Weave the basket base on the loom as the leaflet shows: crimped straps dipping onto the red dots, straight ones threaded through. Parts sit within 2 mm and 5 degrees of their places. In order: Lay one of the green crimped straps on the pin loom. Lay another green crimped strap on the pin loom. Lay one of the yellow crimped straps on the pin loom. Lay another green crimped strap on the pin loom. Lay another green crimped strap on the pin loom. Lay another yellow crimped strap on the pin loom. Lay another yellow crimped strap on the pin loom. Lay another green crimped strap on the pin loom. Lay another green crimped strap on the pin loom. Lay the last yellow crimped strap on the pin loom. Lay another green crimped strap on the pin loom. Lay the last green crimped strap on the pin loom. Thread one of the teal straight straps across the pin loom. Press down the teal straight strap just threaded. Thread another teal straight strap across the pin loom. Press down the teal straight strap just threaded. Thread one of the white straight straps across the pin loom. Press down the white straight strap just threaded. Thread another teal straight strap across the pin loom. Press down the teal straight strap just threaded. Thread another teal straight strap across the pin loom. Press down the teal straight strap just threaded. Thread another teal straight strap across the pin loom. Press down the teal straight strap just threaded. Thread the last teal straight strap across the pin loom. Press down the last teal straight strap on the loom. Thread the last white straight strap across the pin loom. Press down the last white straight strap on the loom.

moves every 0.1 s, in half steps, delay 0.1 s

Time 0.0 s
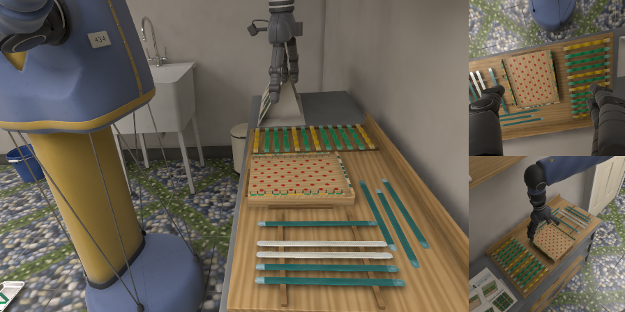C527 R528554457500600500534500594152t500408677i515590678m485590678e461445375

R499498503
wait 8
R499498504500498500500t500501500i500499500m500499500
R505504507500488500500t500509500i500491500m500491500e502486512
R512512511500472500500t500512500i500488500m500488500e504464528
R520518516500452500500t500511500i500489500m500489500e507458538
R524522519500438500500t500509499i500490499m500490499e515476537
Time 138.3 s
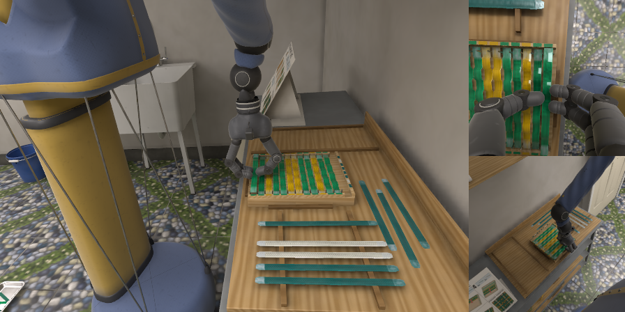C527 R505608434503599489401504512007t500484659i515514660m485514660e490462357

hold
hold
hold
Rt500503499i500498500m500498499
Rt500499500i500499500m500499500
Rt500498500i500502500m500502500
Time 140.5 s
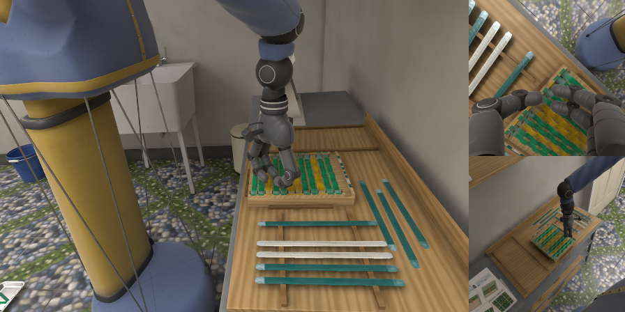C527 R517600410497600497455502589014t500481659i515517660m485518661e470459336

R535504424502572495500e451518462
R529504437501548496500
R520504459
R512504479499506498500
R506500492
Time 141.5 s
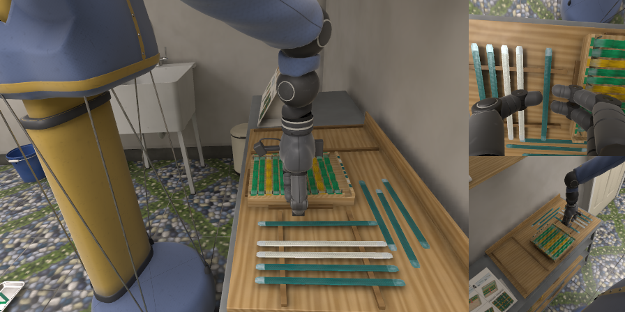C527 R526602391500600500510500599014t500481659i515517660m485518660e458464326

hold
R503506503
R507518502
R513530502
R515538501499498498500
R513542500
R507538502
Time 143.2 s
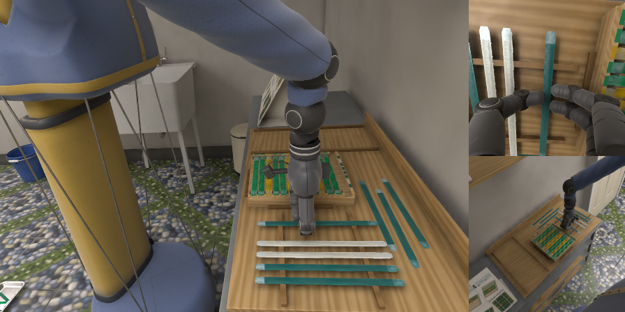C527 R530616391501600500509500600007t500485659i515515660m485515661e462472330

Rt500501499i500499499m500498499
Rt500502498i500498498m500498498
R499496503i500499499
R499480503i500498499m500498499
R499460503
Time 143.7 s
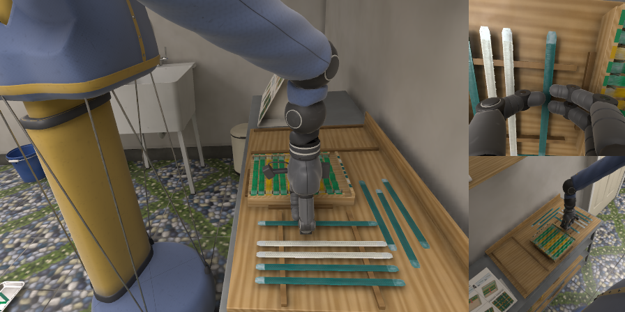C527 R530615391501600500509500600004t500486658i515513660m485513660e462471330

R491434511
R481418524
R458430549e492464494
R437456568e500478500
R424480581
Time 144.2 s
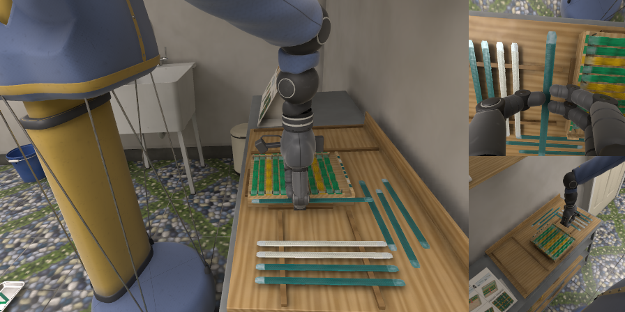C527 R526600395502600500509500600004t500486658i515513660m485513660e459463327

R419494585
R418498586e522514514
R419498585e529508522
R419496585501500502500
R419498585
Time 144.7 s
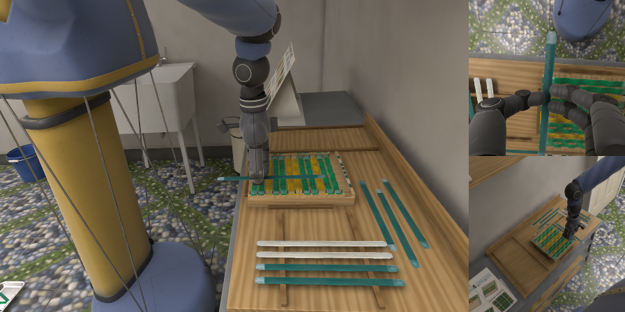C527 R505598417502600500509500600004t500486658i515513660m485513660e464464331

R419498585
R420498587e548518541
R419498585e553518549
R419498585e556524559
R418502586499500504500e563530565
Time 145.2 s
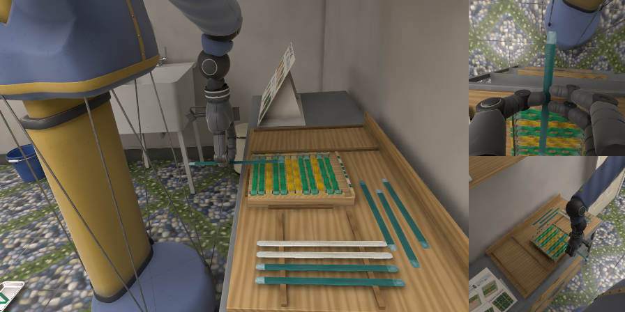C527 R485598439502600500509500600004t500486658i515513660m485513660e477469342

R421504584e566530574
R426508579
R438508566
R455508547
R471506527
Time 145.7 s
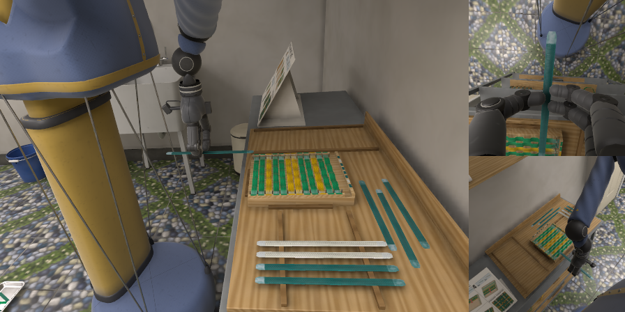C527 R465600459500600500510500600004t500486658i515513660m485513660e495477364

R486504513
R494502506
hold
hold
hold
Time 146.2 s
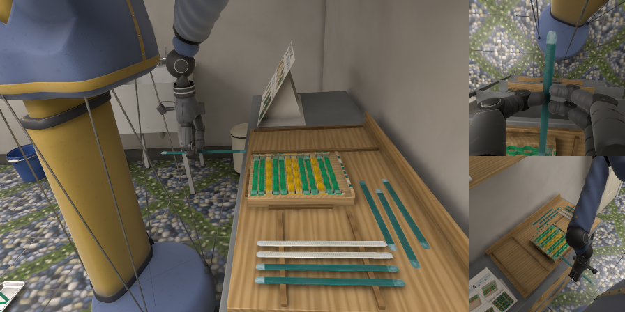C527 R461601463500600500509500600004t500486658i515513660m485513660e497480369

hold
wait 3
R503512503500498500500
R508524504
R510526503501498502500
R509522501
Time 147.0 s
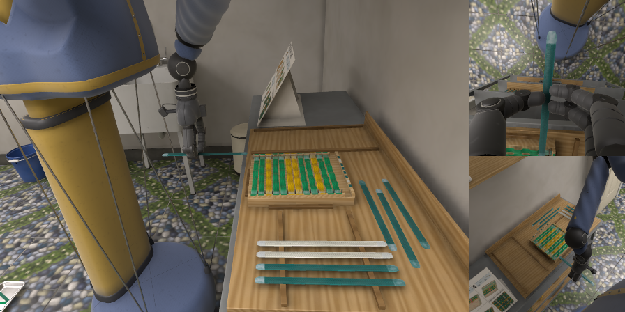C527 R462604463499600500509500600004t500486658i515513660m485513660e497483368

R511516500
R511512502e492504484
R513508502e492502488
R513508502e492502482
R513508502e492502482
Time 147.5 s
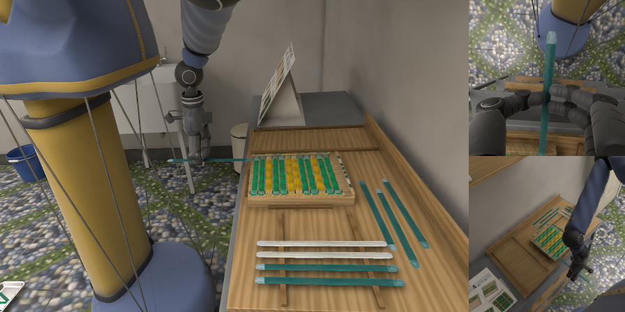C527 R466608463499600500508500600004t500486658i515513660m485513660e495486367

R513506502e493502486
R519504500e493498486
R525500500e492494484
R534498501e492492482
R542498500e492490482
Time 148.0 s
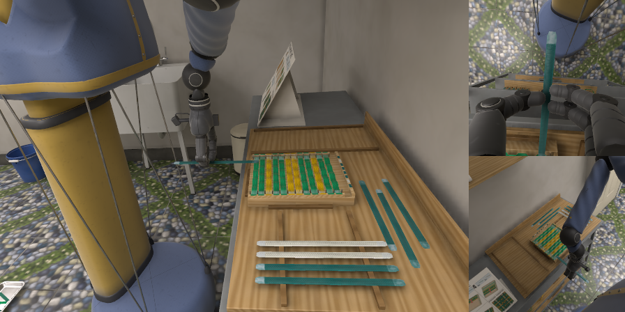C527 R471610462499600500508500600004t500486658i515513660m485513660e494485365

R548498498e492488482
R548498498e492488484
R548498498e494490487
R546498499e495488487
R548498498502500499500e493490492
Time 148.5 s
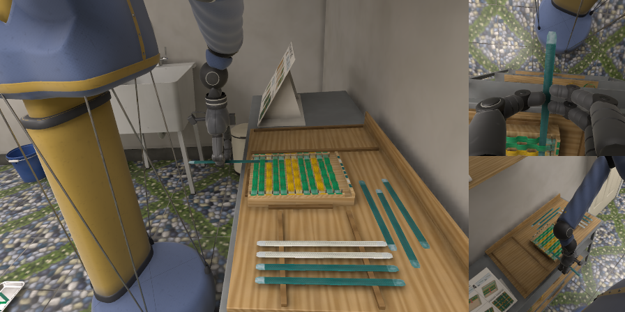C527 R483610461498600500508500600004t500486658i515513660m485513660e493483363

R546496499
R542496498
R534498499
R522498501
R513498502
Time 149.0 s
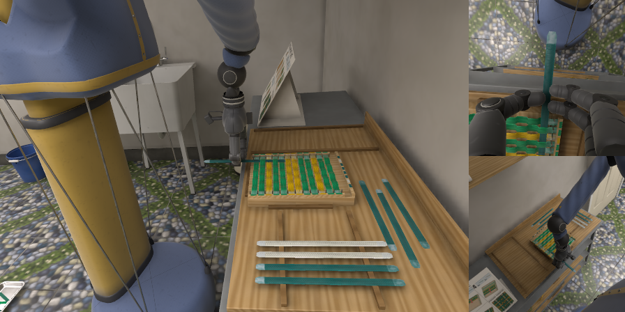C527 R494610460498600501508499600004t500486658i515513660m485513660e493480362

hold
hold
hold
Rt500501499m500499500
Rt500500499i500500501m500499500
